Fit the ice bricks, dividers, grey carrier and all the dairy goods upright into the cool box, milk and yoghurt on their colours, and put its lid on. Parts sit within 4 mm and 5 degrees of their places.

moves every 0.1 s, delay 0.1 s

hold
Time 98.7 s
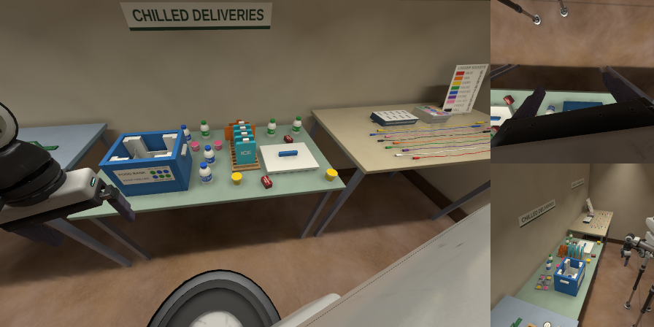C544 R428577287500600501408500461110e425542199

Re496505502
Re491513504
hold
hold
Re498503501
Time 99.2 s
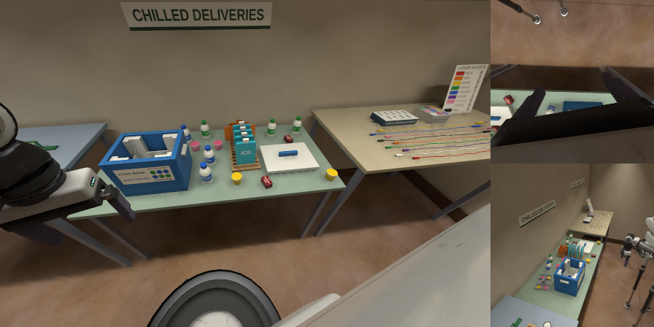C544 R428577287500600501408500461110e423545200

hold
hold
hold
hold
B504500500
B513501499
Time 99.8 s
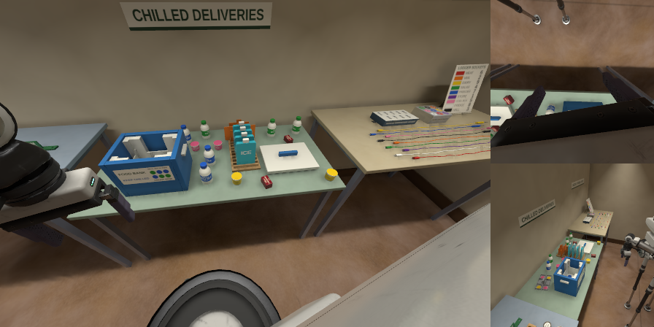C544 R428577287500600501408500461110e423546200

B524501499
B534502498
B544502498
B552503497
B559503497
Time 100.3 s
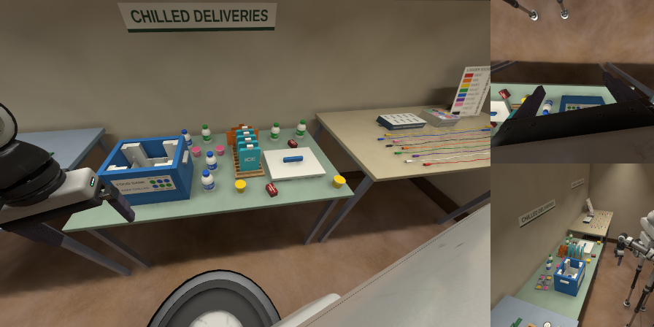C543 R428577287500600501408500461110e424546198

B564503497
B567503497
B569503496
B569503496
B567503496
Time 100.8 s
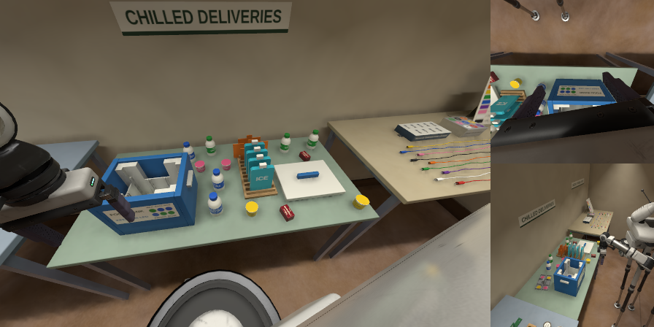C544 R428577287500600501408500461110e424546196

B563503497
B558503497
B552503497
B544502497
B534502498
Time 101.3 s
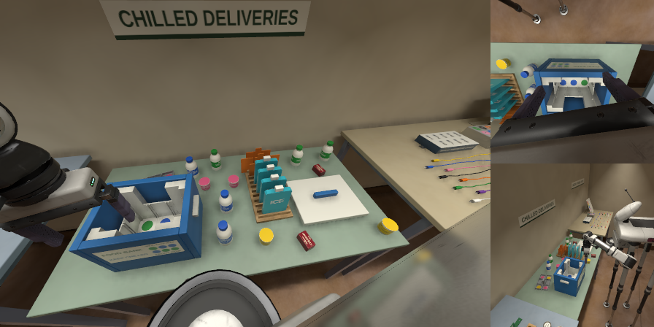C544 R428577287500600501408500461110e424546197

B524501499
B513501500
hold
hold
hold
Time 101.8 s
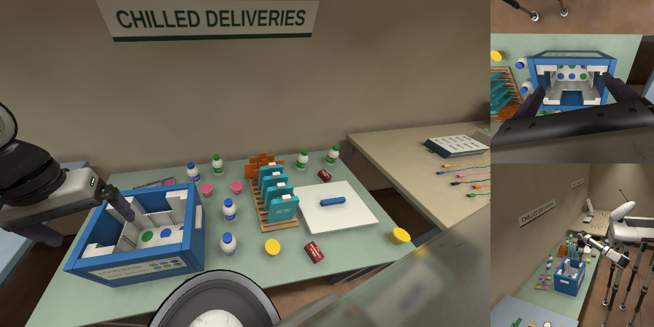C544 R428577287500600501408500461110e423546200

hold
hold
hold
hold
R505502508500500500460
R511505517500500500460
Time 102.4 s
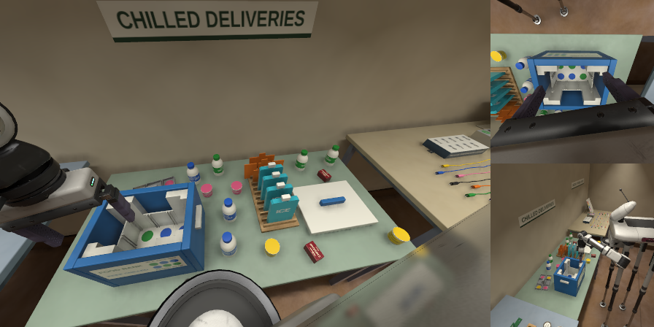C544 R428577287500600501408500461110e423546200

R520509529500501500460
R529512539e488483538
R537514544500502500500e481491551
R542515544500503500460e480497558
R546516542501503500466e483501562
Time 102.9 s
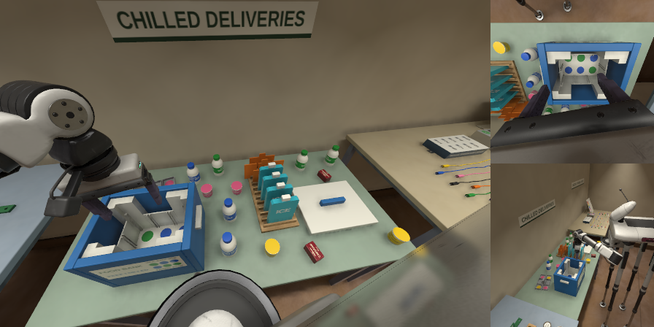C544 R440582303500600500407500462085e416541217

R548516540501504500500e487503566
R551516537501504500500e491505568
R554516533500504500500e497507571
R556516529500504500500e503508570
R558515525501504500500e509511571
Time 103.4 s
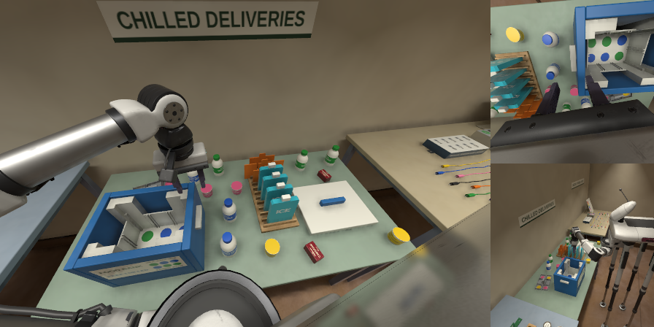C544 R466590323499600500405500469051e410542252

R559515521501504500500
R560516518500504499500e522506565
R561516514500504499500e526511564
R561516510500504500500
R562516505501504500500
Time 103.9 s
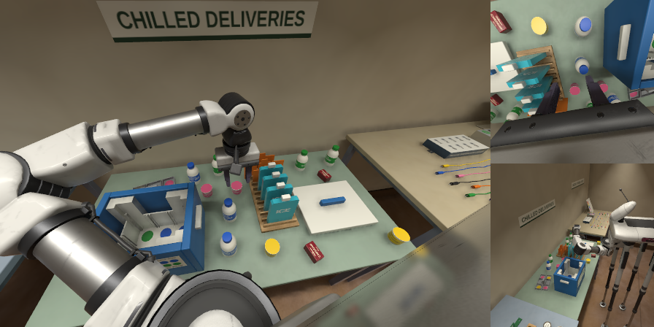C544 R498599334500600500403500476051e419546289

R562515502501503500500e540511553
R557514498e539515547
R549513496500501499500
R535508496
R521504497
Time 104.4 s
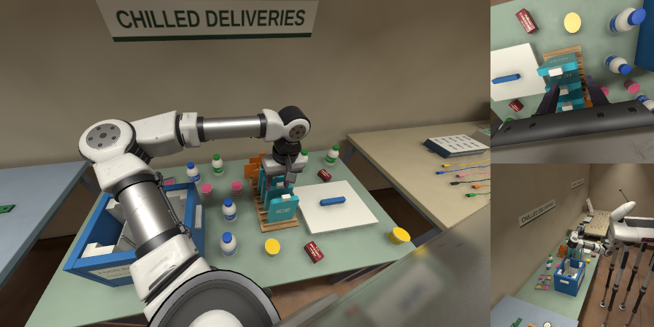C544 R528606334499600500402499480051e440549314

R510503498
R504501499
hold
hold
hold
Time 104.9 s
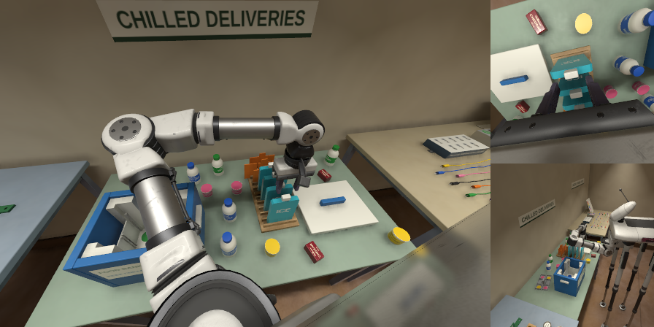C544 R535608333500600500402500480051e445549318

R502510496500501500500
R503520492
R502524493500501500500
R501521497500501500471
R500514499
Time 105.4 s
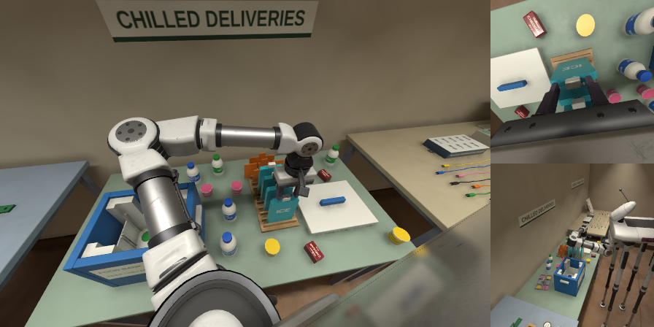C544 R535615331500600500402500482051e445551319

hold
R500501500
hold
hold
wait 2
R500490500
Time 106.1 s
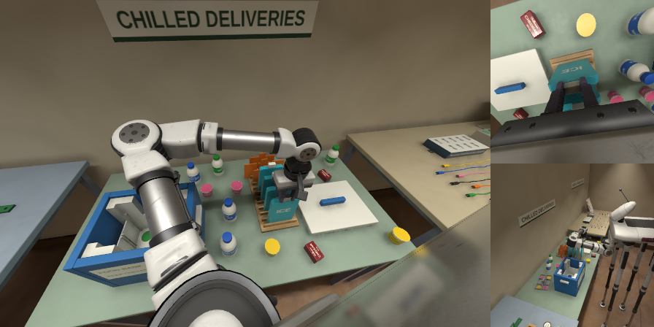C544 R535618331500600500402500482030e446553320

R499480500
R494470500
R486463500
R472459500
R459459500
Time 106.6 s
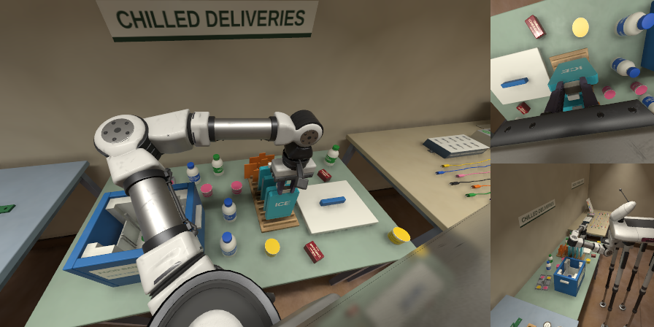C544 R531604330500600500402500482030e443548316

R450460500
R447461500
R447462499
R447463499
R446463500e476496460
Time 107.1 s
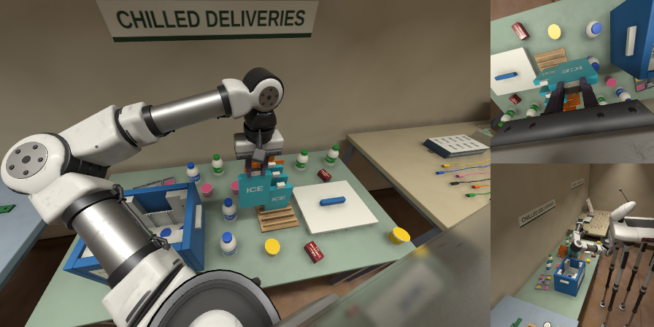C544 R505584330500600500402500482030e425546297

R446463500e480487455
R445464500e484488457
R443468500e487487455
R440476500499500500500e488493457
R437484499e491492456
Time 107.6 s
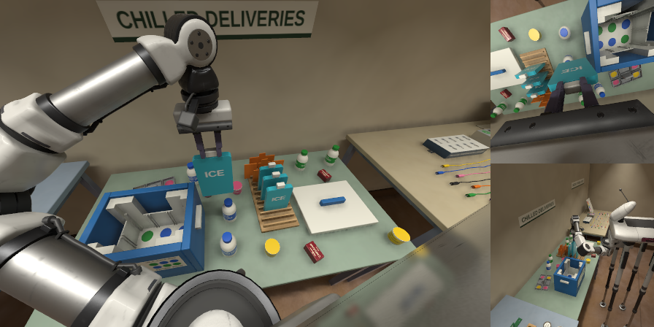C544 R475566330500600500402500482030e415542275

R436492499e491499460
R435497500500500501500e494497461
R435501500e495502468
R436501499e494508477
R441502499e495509484
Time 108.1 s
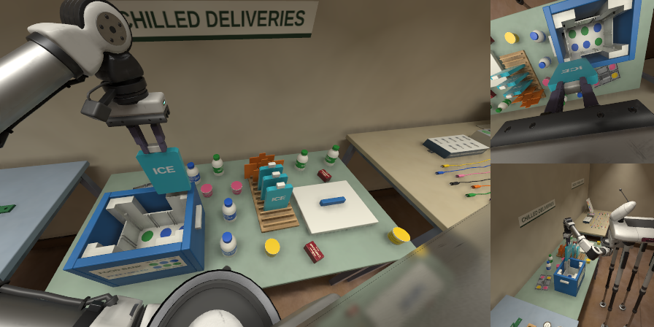C544 R442563330499600499402499483030e411540254

R448502500e500498484
R464504500e502495488
R479504501e501497494
R490503501e499502499
R496502501e499502500
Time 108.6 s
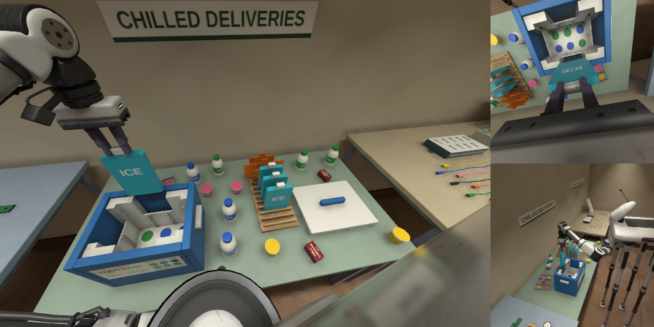C544 R421565329499600500402499483030e410542247

hold
hold
hold
hold
R501505498501501500500
R502511496501502500500
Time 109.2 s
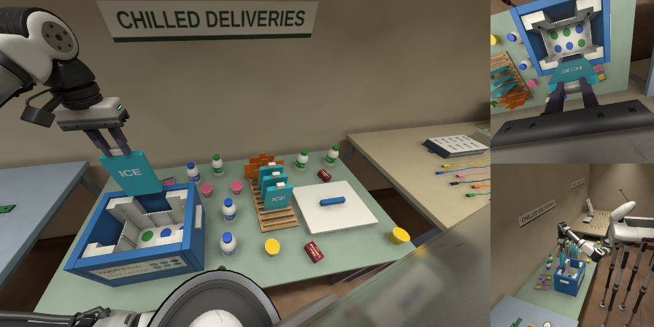C544 R421565329499600500402499483030e410542247

R502514496
R501515499
R500519500500500499500
R500524501
R500533502
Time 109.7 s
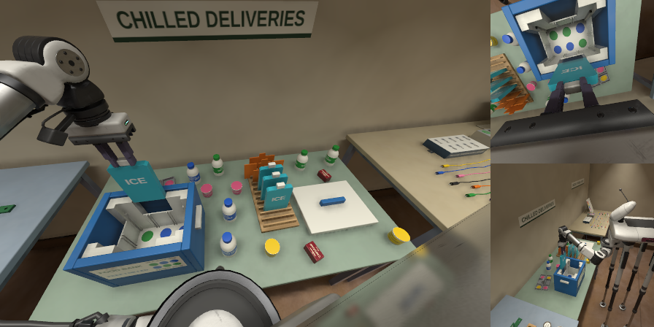C544 R421575328500600501401500484030e408547244

R500539503
R500536502
R500527501
R501520500e498508496
R500519500e499506497
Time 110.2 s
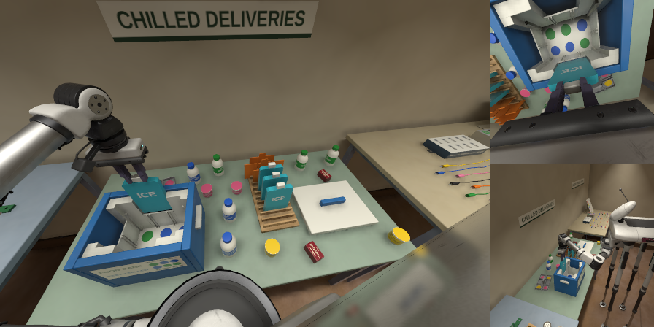C544 R421592329500600500401500484030e405556243

R500524500
R500532500
R501539500
R501541500
R500532500
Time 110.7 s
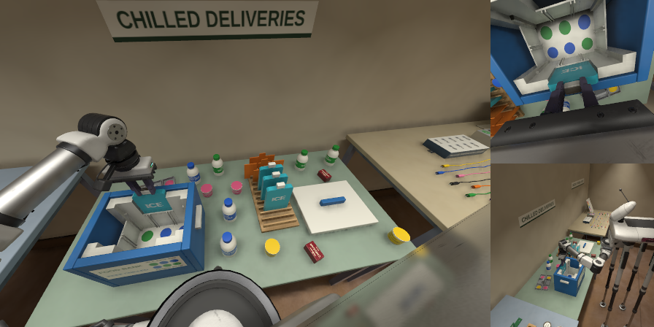C544 R421609329499600501401500484030e404563241

R500519500
R500509500
R500504501501501500513
hold
R500500501500500500500
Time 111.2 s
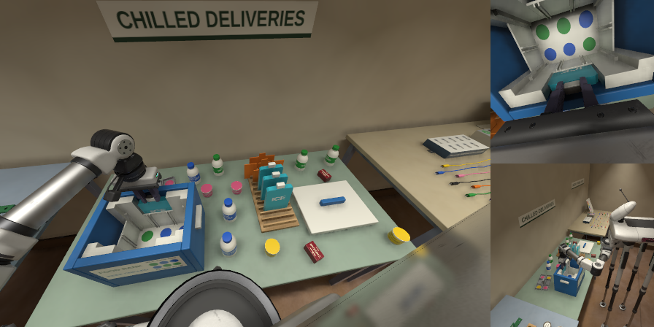C544 R421616329500600501401500485030e403569241

hold
hold
hold
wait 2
R500490500
R501479500500500500507
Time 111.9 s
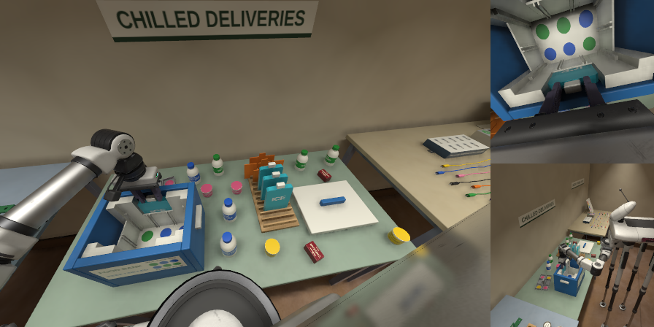C544 R421616330500600501401500484043e403568241

R504472500
R509472501
R524479505
R541488508
R555495510
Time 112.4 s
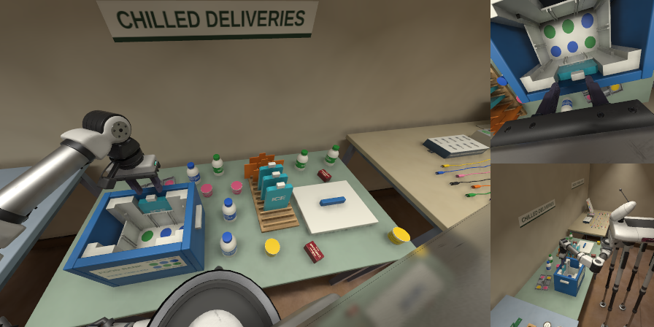C544 R426604330500600501401500484050e404562243

R562500511500499500500
R566502511
R566503511500499500500
R566504511
R566504512
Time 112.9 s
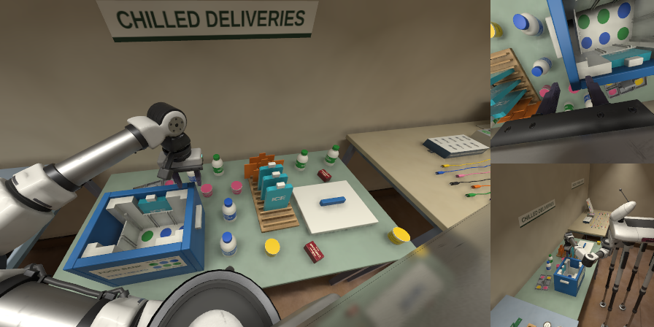C544 R459604336499600501401499483050e407556262

R566504511500499499500e522486552
R566505511
R566505511
R566505512500499500500
R565505512
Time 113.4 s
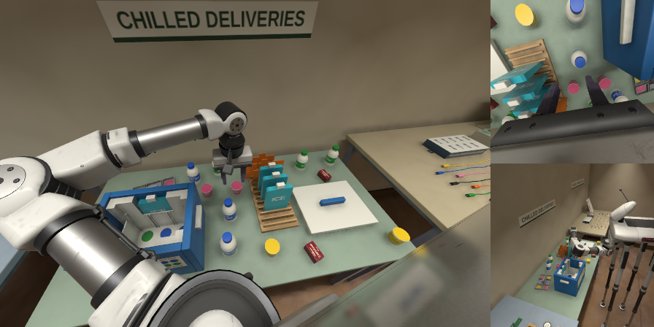C544 R494606342499600500402500482050e419550291

R564505512
R560506510
R553507509
R536509506
R520509504
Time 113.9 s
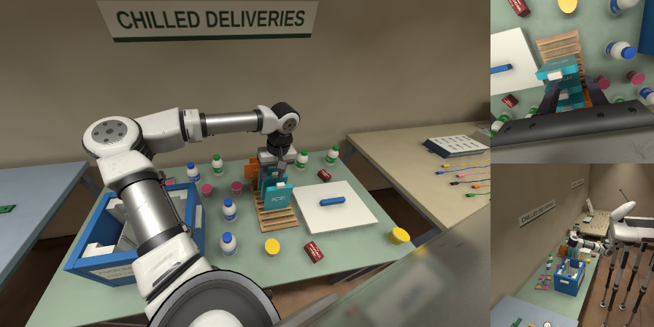C544 R526609347499600500402499481050e442548315

R509506502
hold
hold
R500500500
hold
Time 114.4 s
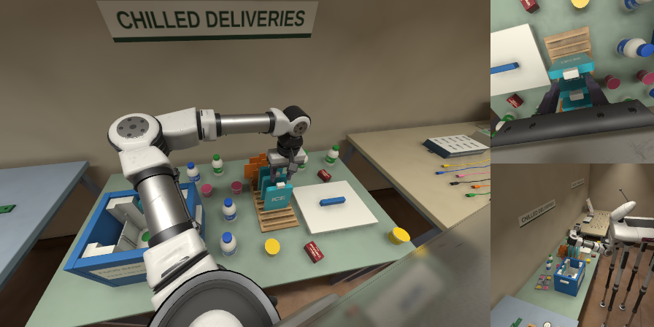C544 R532612348500600500402500481050e447549319

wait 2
R500506496
R501511492
R502514493
R501513497500500500471
R500509499
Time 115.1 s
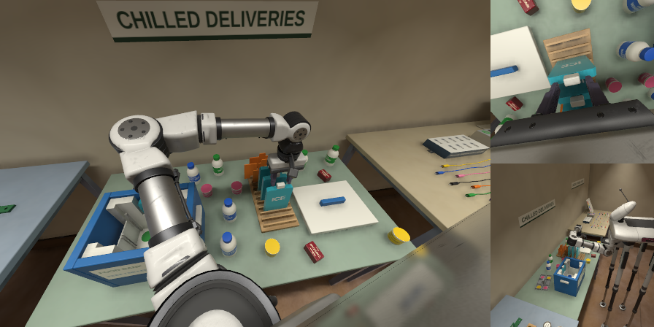C544 R533616346500600500402500481050e446550319

R500504500
hold
hold
hold
hold
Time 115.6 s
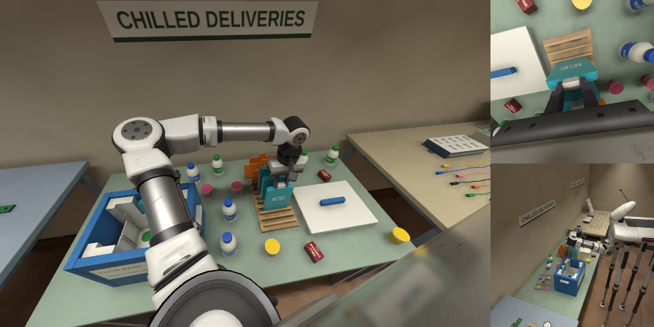C544 R533618346500600500402500481030e446552320

hold
R500490500
R499479500
R493468500
R485460500e487492488
R470456500e475500482
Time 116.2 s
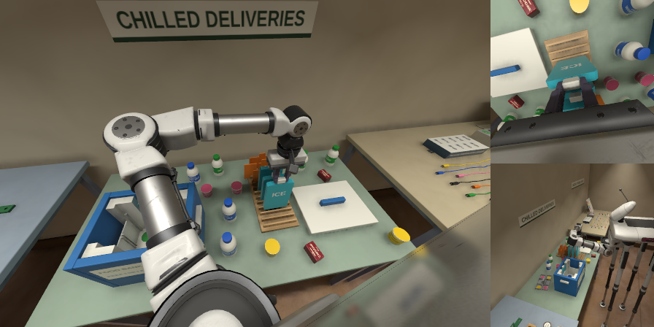C544 R531609346499600500402499481030e446548318

R457457498
R449458496
R447459493
R447460491e469488459
R447461489500501500500e472487456
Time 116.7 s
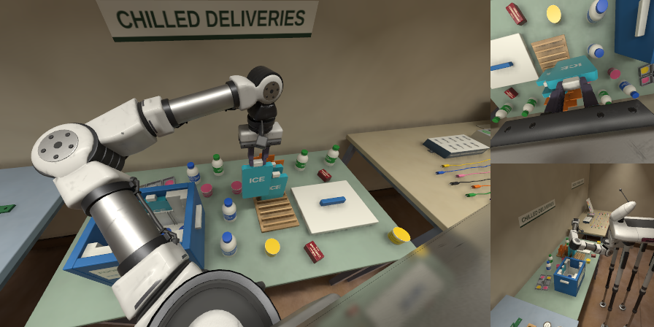C544 R507586344500600500402500482030e430546303

R447461486e475491457
R448462484e477497460
R453465483e481498464
R458471483e485498466
R461481482e487497464
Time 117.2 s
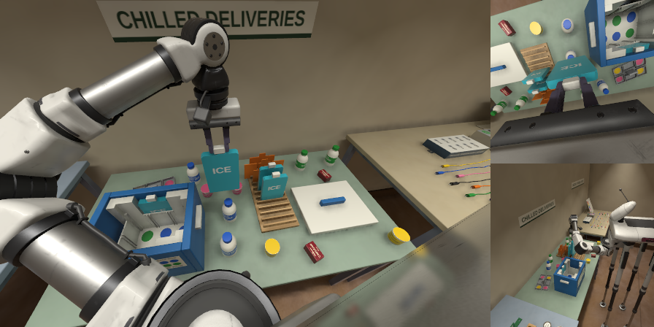C544 R481567336500600500402500483030e418542282

R462490481e488493457
R457496475e487496448
R450498468e489497437
R447499463e493500431
R448499459500501501500e498502431
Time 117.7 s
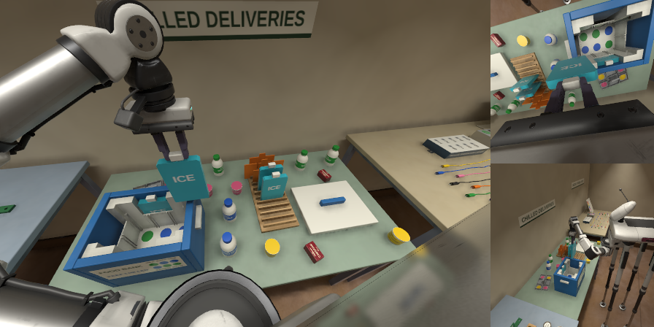C544 R457564322499600501402500483030e411541256

R451499456e504502430
R453499454e507506435
R459500454e511507441
R467502459e513507449
R478504471e510507465
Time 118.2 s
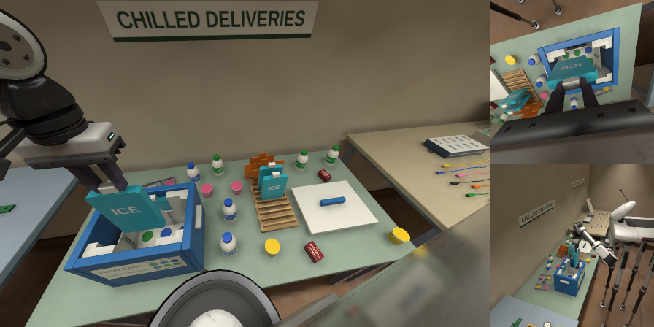C544 R433564299498600501401499483030e414543221

R487504483
R494503493
R498501497
R500500499
hold
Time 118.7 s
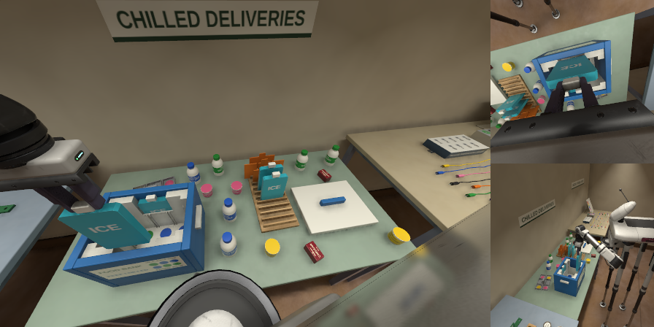C544 R428565292498600501401498483030e416546211

hold
R500505500500500499500
R499511499e504499492
R499515498e509493487
R499516498e507496490
R500519499e501506494
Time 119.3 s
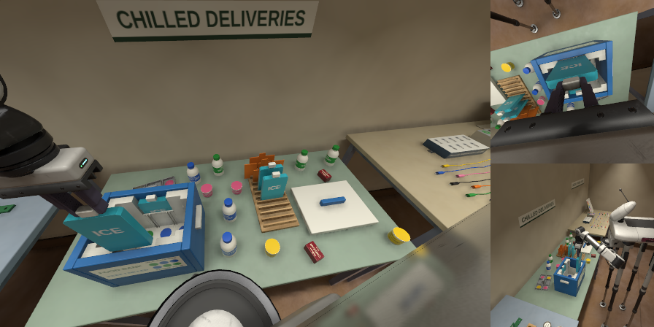C544 R427570292499600501401499483030e418546208

R500524499e498512495
R500533498e497517493
R501539498e497520492
R501535498
R501527499
